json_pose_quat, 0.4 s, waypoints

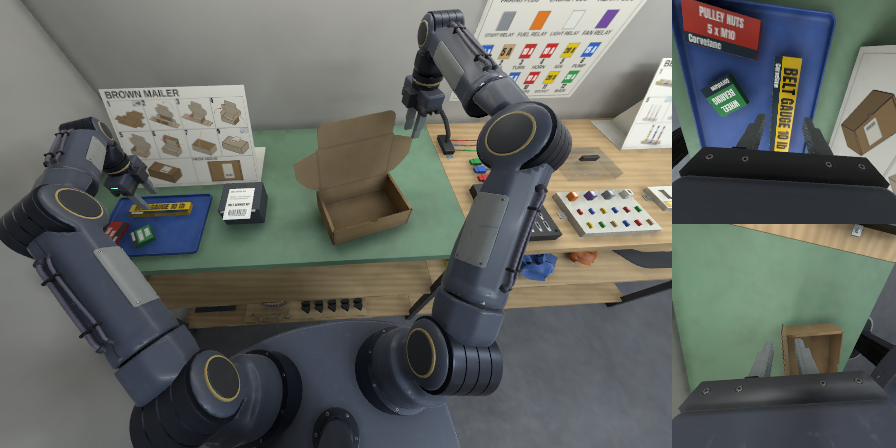R 602 -312 227, -1 0 -100, -99 -17 1, 31. L 611 473 67, 0 0 -100, 100 -8 0, 54. Base. Head -9 56. Camera 44 -11 651, 55 -9 -83, -16 -99 0
{"right": {"position": [0.602, -0.312, 0.227], "rotation": [0.003, 0.765, -0.644, -0.001], "gripper": 0.031}, "left": {"position": [0.611, 0.473, 0.067], "rotation": [0.001, 0.736, 0.677, -0.002], "gripper": 0.054}, "base": [0.000, 0.000, 0.000], "head": [-0.158, 0.979]}

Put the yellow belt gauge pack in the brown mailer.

{"left": {"position": [0.608, 0.465, 0.024], "rotation": [0.000, 0.745, 0.667, -0.002]}, "head": [-0.160, 0.978]}
